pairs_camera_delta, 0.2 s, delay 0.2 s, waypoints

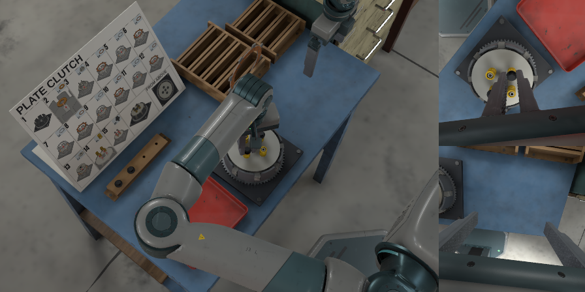R 268 -235 1412, 0 44 90, 63 -69 34, 128. L 70 5 1390, 0 44 90, -97 22 -10, 18. Camera 2140, 0 -44 -90

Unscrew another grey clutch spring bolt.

R: position x=+0 y=+0 z=+0 rotation rx=+0.1 ry=+0.0 rz=+0.0 | L: position x=+0 y=+0 z=+0 rotation rx=-0.2 ry=+3.0 rz=+6.1 grip=-9
